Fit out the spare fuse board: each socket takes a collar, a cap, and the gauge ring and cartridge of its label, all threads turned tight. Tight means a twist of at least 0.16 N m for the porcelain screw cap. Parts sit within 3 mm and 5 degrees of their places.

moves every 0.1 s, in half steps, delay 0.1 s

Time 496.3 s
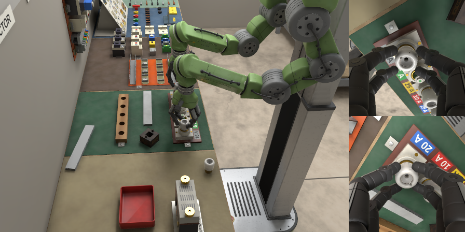C540 R509710556500600500557500418015t519484646i518515646m482516645r482484645e582666575 L514710493500600500402500520028t519522646i518478646m482478646r482522646e590660481

R502500500500580500500i500486495m500488496r500513496 L502498500500416500500
R502500500500540500500 L502500500500458500500
Rt500507498i500489496m500491497r500510497
Rt500505498i500492497m500494498r500508497 Lt500501500
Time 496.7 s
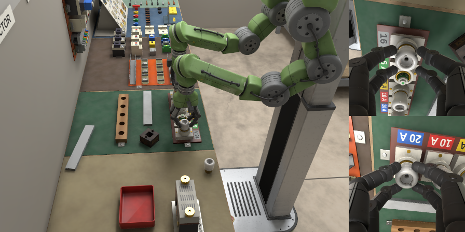C540 R509710556500600500523500403014t519485645i518515646m482515645r482485646e582665575 L514710493500600500402500481029t518522647i518477647m482477647r482523647e589662481

hold
R502500500500522502500 L502498500500478500500
R502500500500564502500i500491497 L502498500500434500500
R502500500500592500500 L502500500500404500500
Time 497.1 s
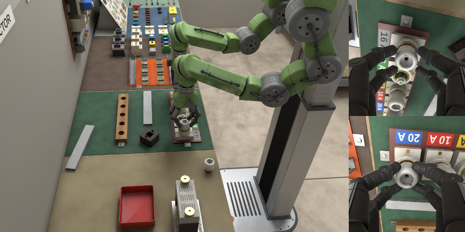C540 R509710556500600500502500400015t519484645i518515646m482515645r482485645e583664575 L514710493500600500408500461030t518523647i518477647m482477647r482523647e589663481

R502500500500602500500e500488500 L502500500500392500500
R502500500500604500500t499508498i500489496m500491497r500511496 L502498500500392500500
R502498500500604500500t499509497i500487495m500489496r500512495 L502498500500392500500
R502498500500604500500i500486495r500513495 L502498500500392500500
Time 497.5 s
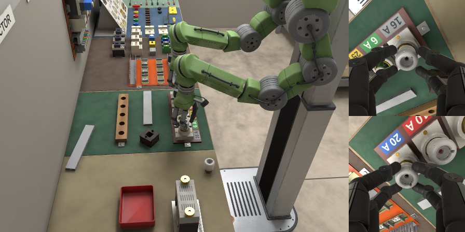C540 R509710556500600500433500426014t518485646i518515646m482515645r482485645e583660576 L515710493500600500464500407030t518523647i518477647m482477647r482523647e588667481

R502500500500604500500 L502500500500392500500
R502498500500602502500e502490500 L502500500500392500500e496508500
R502498500500602502500 L502500500500392500500
R502498500500604500500 L502500500500392500500
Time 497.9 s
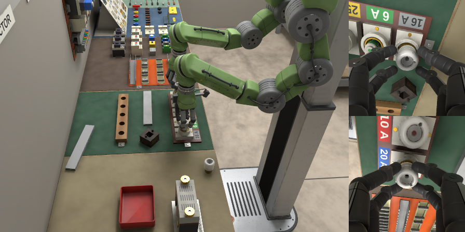C540 R509711556500600500400500493014t518485646i518515646m482515645r482485645e584657576 L514710493500600500542500409030t518523647i518477647m482477647r482523647e588669481

R502498500500604500500 L502500500500392500500
R502498500500604500500 L502500500500392500500
R502498500500604500500e502490500 L502500500500392500500e496504500
R502498500500604500500 L502500498500392500500t500494500i500506500m500506500r500494500
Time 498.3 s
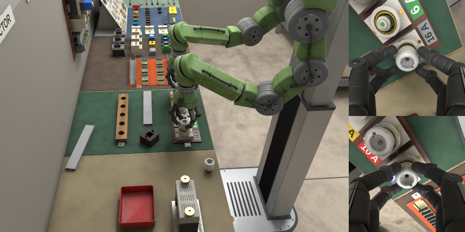C540 R509711556501600500424501565014t518485646i518515646m482515645r482485645e584654576 L514710493500600499595500468030t518523647i518477647m482477647r482523647e587672481

R502498498500602500500 L502502498502392500500t500489500i500512500m500511500r500488500e498502500
R502498498500580500500t500505498i500493497m500494498r500506497 L502502500502416500500t500497499i500504499m500504499r500495499
R502498500502538502500t500499500i500499500m500499500r500500501 L502500500500460500500t500495498i500508497m500508497r500491497
Ri500501500m500501500r500499500 Lt500491496i500512494m500513494r500487494
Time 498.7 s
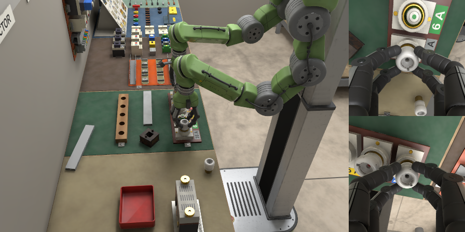C540 R509711556500600500469500595016t519484646i518516646m482516645r482484646e584651576 L515711493501600500597499525019t518518646i518483646m482483646r482516646e587672481

R502498498500498500500t500498500i500501500m500502500r500499500 Lt500493497i500509496m500510496r500491496
R502498498500474500500t500498500i500502500m500502500r500498500 L502500500500526502500
R502498500500432500500t500497500i500502500m500502500r500497500 L502498500500570502500
R502498500500402500500t500497500i500503500m500503500r500496500 L502498500500598500500i500509497r500491496
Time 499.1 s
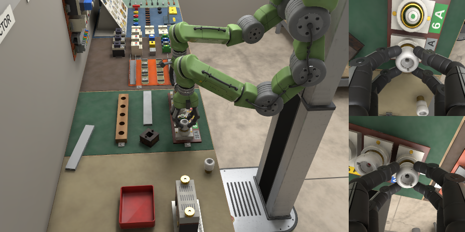C540 R509710556500600500448500586021t519481646i518519646m482518646r482482646e584652576 L515711493500600500600500502016t518516645i518484645m482485645r482516646e587672481

R502498500500392500500m500503500e496522500 L502500500500608500500t500494498i500510497m500509497r500490496
R502496500500392500500r500499500 L502498500500608500500t500493498i500512496m500511496r500488496
R502496500500392500500t500499500m500501500r500499500 L502498500500608500500t500491497i500514495m500513495r500487495
R502496500500392500500t500498500i500502500m500501500r500499500 L502498500500608500500
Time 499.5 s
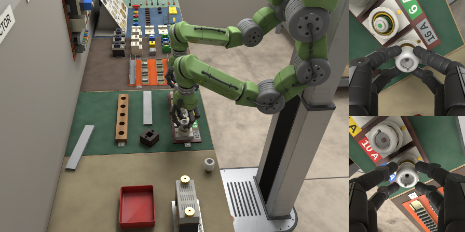C540 R509710556500600500403500523025t519479646i518521646m482521646r482479646e584656576 L515711493500600500571500430016t519516646i518485646m482485645r482515646e588669481

R502496500500392500500 L502498500500608500500
R502498500500392498500r500498500 L502498500500610500500r500487495
R502500500500392500500m500501501e494524498 L502498500500608500500e506478498
R502500500500392500500r500499501 L502500500500608502500
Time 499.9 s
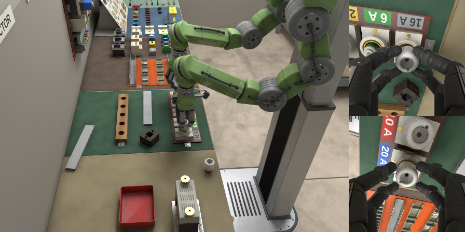C540 R509710556500600500416500445029t519478646i518522646m482522646r482478646e583660576 L515711493500600500499500400015t519516646i518485646m482485645r482515646e589666481

R502498500500392500500t500500501 L502498500500608502500
R502498500500392500500 L502498500500608500500
R502500500500392500500 L502498500500608500500
R502500500500392500500 L502498498500608500500
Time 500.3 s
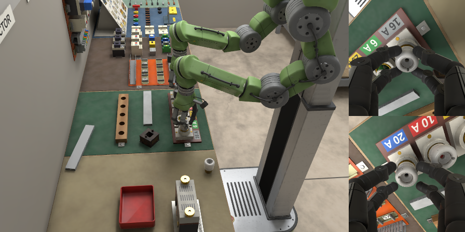C540 R509710556500600500481500402029t519477647i518522646m482523647r482477647e583663575 L515711493500600500427500432015t519516646i518485646m482485645r482515646e589662481

R502498500500392500500 L500498498500608500500
R502498500500392500500 L500498500500610502500
R502500500500392500500e494518498 L502498500500608502500
R502500498500392500500 L500498498500608500500e502480500
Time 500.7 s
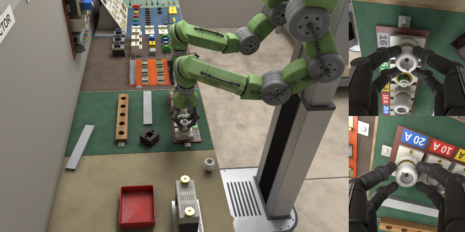C540 R510710556500600500558500418029t519477647i518522646m482523647r482477647e582666575 L515711493500600500400500505015t519516646i518484646m482485645r482515646e590659481

R502498500500392500500 L500498500500608500500
R500498500500392502500 L500498500500610500500
R502500500500392502500 L500498500500608502500
R502502500500392500500 L500498500502608502500
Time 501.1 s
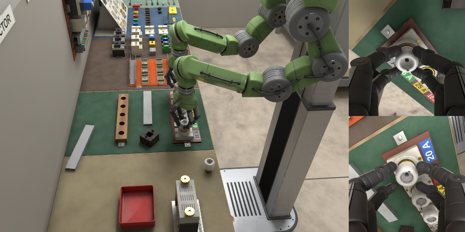C540 R510710556500600500599500485029t519477647i518522646m482523647r482477647e581669575 L515712493500600500434500576015t519515645i518484646m482485645r482515646e590655481

R502502500500392500500 L500498500500608500500
R502502500500392500500t500507500i500495500m500494500r500506500e496506500 L500498500500610500500
R502500500500392500500t500512500i500489500m500489500r500512500 L500498500500608500500e500490500
R502500500500414500500t500503499i500496500m500496499r500505499 L500498500500584500500
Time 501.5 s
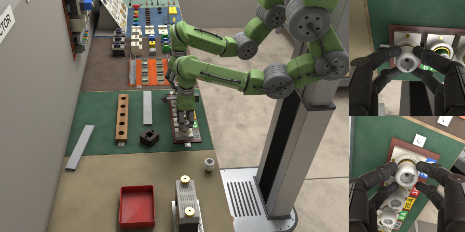C540 R510710556500600500579500561020t519483647i518519647m482518647r482482647e580671575 L515712493500600500509500600015t519515645i518485646m482485645r482515646e590652481

R502500500500458500500t500505497i500492497m500492496r500508496 L500498500500542500500
Rt499508495i500487494m500488494r500513494
Rt500506497i500491496m500492497r500509496
hold
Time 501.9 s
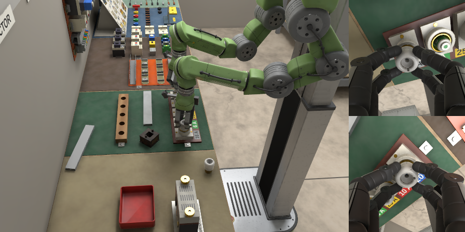C540 R510711556501600500567500574016t519484645i518516646m482515645r482484646e580672575 L515712493501600500528500596015t519515646i518485646m482485645r482515646e590652481

hold
Rt499505498 Lt499492497i501514494m501512495r501487495
R502496500
Li501514494m501512495r501487495
Li501513495m501512495r501487495
Li501513495m501512495r501487495
Li501513495m501512495r501487495
Lt500494497i501510496m501509496r501490496
Lt500498499i500504499m500503499r500497499
R502498500500502502500 Lt500501500i500499500m500499500r500501500
L500498500500496502500t500501500i500499500m500499500r500501500
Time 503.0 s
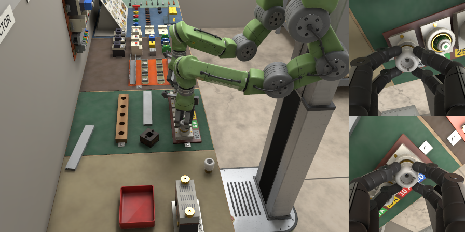C540 R510711556500600500567500574016t519484646i518516646m482515645r482484646e580672575 L515712493501600500528500596016t519516646i518484646m482485646r482516646e590652481

R502498500500510500500 L500498500500488502500t500502500i500498500m500498500r500501500
R502498500500546500500 L500498500500452500500t500502500i500498500m500498500r500502500
R502498500500584500500 L500498500500414500500t500503500i500496500m500496500r500504500
R502498500500604500500 L502498500500394500500
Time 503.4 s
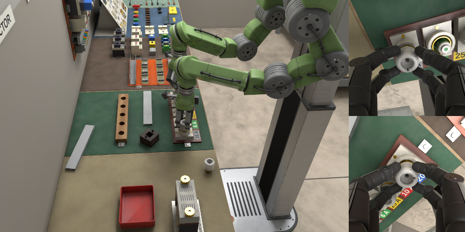C540 R510711556500600500583500556016t519484646i518516645m482515645r482485646e581671575 L515712493500600500505500600021t519519646i518482646m482482646r482518646e590654481

R502498500500608500500t500507498i500491497m500491497r500509497 L502496500500390500500t500501500i500498500r500503500
R502498500500608500500t500508497i500489495m500490496r500511496 L502496500500390500500r500501500
R502498500500608500500t500509497i500487495m500488496r500512496 L502498500500392500500t500501500i500499500m500499500r500501500
R502498500500610500500 L502498500500392500500m500499500r500501500
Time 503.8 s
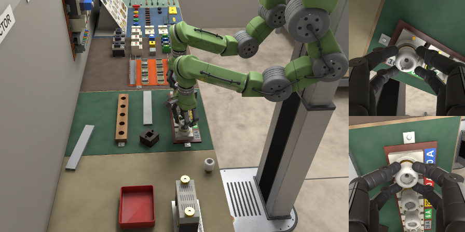C540 R509711556500600500598500480015t519484646i518515645m482515645r482485645e582667575 L514711492500600500431500572025t519521646i518480646m482479646r482521646e590657481

R502498500500608500500 L502496500500392500500i500498501m500498501
R502498500500608500500r500512495 L504498500500390500500t500501501
R502498500500608500500 L504498500500392500500r500501501
R504498500500608500500 L502498500500392500500
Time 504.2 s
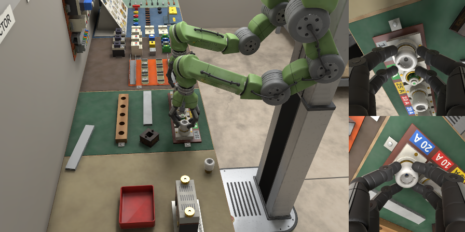C540 R509711556500600500554500416015t519485646i518515645m482515645r482485646e583664575 L515711493500600500400500500029t519522646i518478647m482478647r482522646e590661481

R504498500500608500500 L502500500500392500500r500501500
R502498500500608500500 L502500500500392500500
R504498500500608500500e500488500 L502498500500392500500e496508500
R504498500500608500500 L502498500500392500500
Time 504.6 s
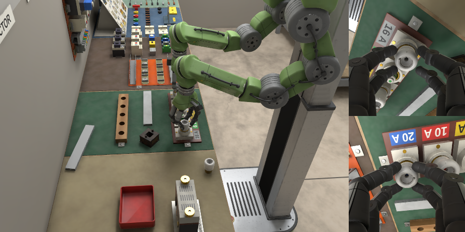C540 R509711556500600500476500403015t519485646i518515645m482515646r482485646e584660576 L514711493500600500431500428029t519522647i518477647m482477647r482523646e589664481

R502498500500608500500 L502500500500392500500
R502498500500608500500 L502500500500392500500
R504498500500610500500 L502498500500392500500
R502498500500610500500 L502498500500392500500
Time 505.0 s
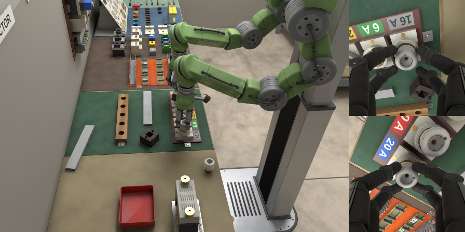C540 R509711557500600500414500449015t519485646i518515645m482515646r482485646e584656576 L514711493500600500503500400029t519522647i518477647m482477647r482523646e588667481

R502498500500608500500 L502500500500392500500
R502498500500608500500e500490500 L502500500500392500500e496506500
R502498500500608500500 L502500500500392500500
R502498500500608500500 L504500500500394500500
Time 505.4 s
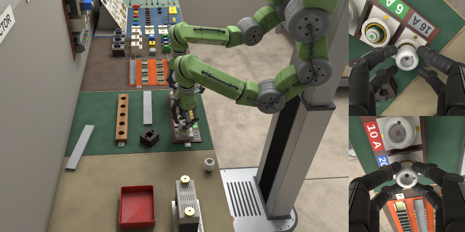C540 R509711557500600500404500527015t519485646i518515645m482515646r482485646e584653576 L514711493500600500575500433029t519522647i518477647m482477647r482523646e588670481

R502498500500608502500e502496500 L502500500500392500500t500497500i500503500m500503500r500498500e498506500
R502498500500608502500 L502502500500392500500t500491500i500509500m500509500r500492500
R502498500500602500500t499506498i500490496m500491497r500509497e500498500 L502502500502398500500t500489500i500511500m500511500r500489500e498504500
R502498500500564500500t500502499i500497499m500497499r500503499 L502500500502438502500t500494500i500506500m500506500r500490500
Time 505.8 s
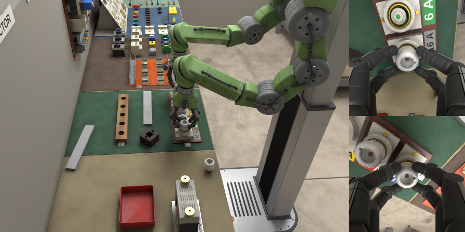C540 R510711556500600500453500588015t519485646i518515645m482515646r482485646e584652576 L515711493500600500600500507019t519517647i518482647m482482647r482519646e587671481

Rt500499500i500501500m500501500r500499500 L502500500500478500500t500498499i500502499m500502499r500499500
Rt500499500m500501500r500499500 L502502500500498500500t500494497i500508496m500509496r500494497
R502498500500490500500t500498500i500502500m500502500r500498500 L500502500500510500500t500489495i500515493m500515493r500488494
R502498500500452500500t500498500i500502500m500502500r500498500e500498500 L502500500500540500500t500487494i500517492m500518492r500484493e498508500
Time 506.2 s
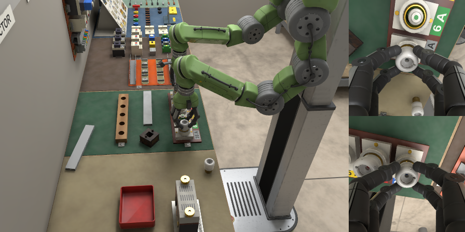C540 R510711557500600500469500595018t519483646i518517646m482516646r482483646e584652576 L515712493500600500597500524015t519515647i518485647m482484647r482517646e587671481

R502498500500414500500t500496500i500504500m500504500r500496500 L502500500500572500500i500516494
R502496500500396500500m500504500 L502498500500590500500i500516494m500516494
R502496500500392500500 L502498500500592502500t499489496m500515494
R502498500500392500500t500499500m500502500r500498500 L502498500500592502500
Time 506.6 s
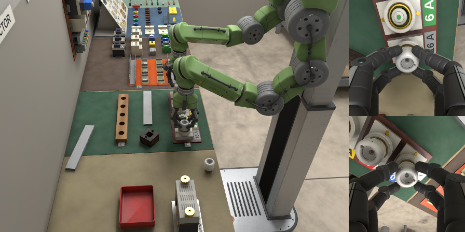C540 R509711556500600500419500559026t519479646i518521646m482520646r482480646e584654576 L515712493501600500596499472013t519514646i518485646m482485646r482516646e588671481

R502498500500392500500t500499500i500501500m500502500 L502498500500592500500
R502496500500392500500r500498500 L500500500500592500500
R502496500500390500500i500501501m500501501 L500500500500592500500
R502498500500392500500t499499501i500501501 L502498498500590500500
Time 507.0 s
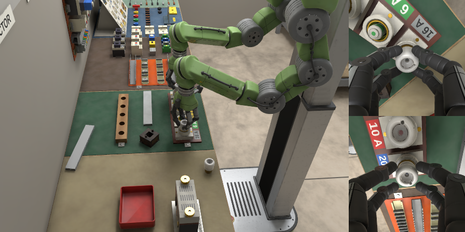C540 R510710557500600500402500483028t519478646i518522646m482522646r482478646e584656576 L515712493500600500556500417013t519514646i518485646m482486646r482516646e588668481

R500500498500392500500t499499500 L500498500500590500500
R502500500500392500500 L500498500500592502500
R502498500500400500500 L502498500500586502500
R502498500500436500500 L500498500500554500500
